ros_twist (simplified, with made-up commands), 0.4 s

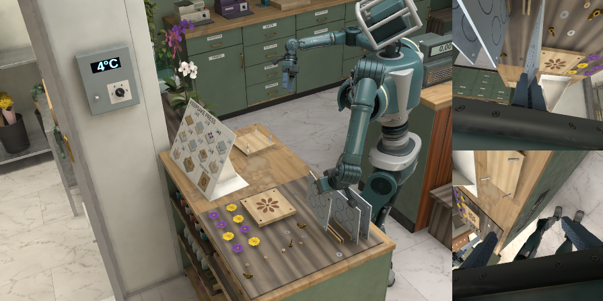R 526 -93 1070, -16 55 -82, 19 -80 -57, 110. L 48 546 1058, 54 -37 -76, 60 80 3, 3. Base. Camera -448 1700 2034, 52 -67 -54, -82 -57 -9

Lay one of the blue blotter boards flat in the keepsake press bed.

right_twist: {linear: {x: 0.000, y: 0.000, z: 0.000}, angular: {x: 0.00, y: 0.00, z: 0.00}}
right_gripper: {position: 0.110}
left_twist: {linear: {x: 0.270, y: -0.073, z: 0.029}, angular: {x: -0.05, y: -0.45, z: -0.35}}
left_gripper: {position: 0.000}
cmd_vel: {linear: {x: 0.000, y: 0.000}, angular: {z: 0.000}}
